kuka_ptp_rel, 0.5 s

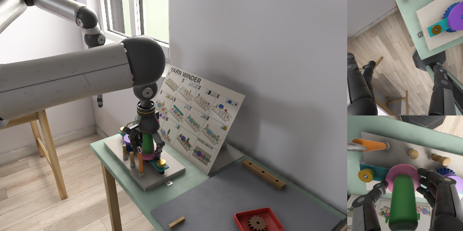R joints 99 15 -112 92 -69 9 54, 529 -49 871, -1 2 -100, -38 93 2, 68, tips 0 -47 145, 23 35 146, 0 39 146, -23 32 147. L joints 125 46 -127 117 -71 17 -139, 477 260 974, 0 0 -100, -43 -90 0, 126, tips 0 76 145, 23 -103 129, 0 -74 147, -23 -102 129. Torso joints 713. Base. Camera 215 -770 1422, 45 76 -47, 86 -51 -1

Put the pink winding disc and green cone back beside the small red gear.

R: PTP_REL {A1 0.50, A2 0.29, A3 0.33, A4 0.44, A5 -0.43, A6 0.33, A7 0.12}
R: GRIP(73.6)
R: SET_thumb({thumb_x 0.0, thumb_y -36.8, thumb_z 6.0})
R: SET_index({index_x 0.0, index_y 20.0, index_z 4.0})
R: SET_middle({middle_x 0.0, middle_y 17.6, middle_z 2.8})
R: SET_ring({ring_x 0.0, ring_y 18.5, ring_z 4.2})
